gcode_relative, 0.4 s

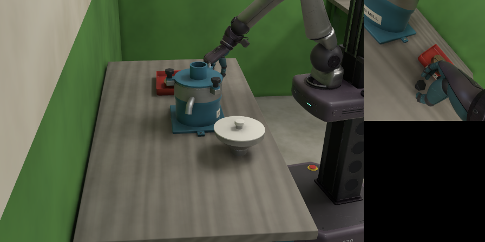R 432 -198 35, 0 0 -100, 100 9 0, 44, tips 15 17 124, 23 76 125, 6 76 125, -10 40 66, -21 39 60. Base. Camera 996 1455 784, -22 -85 -48, -97 25 0

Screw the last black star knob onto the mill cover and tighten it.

G91 G1 X0.1 Y-0.3 Z-1.0 A0.0 B0.0 C0.0 S31.1
M100 (thumb) 0.1 4.4 0.0
M100 (index) 0.0 -4.8 0.0
M100 (middle) 0.0 -6.1 0.0
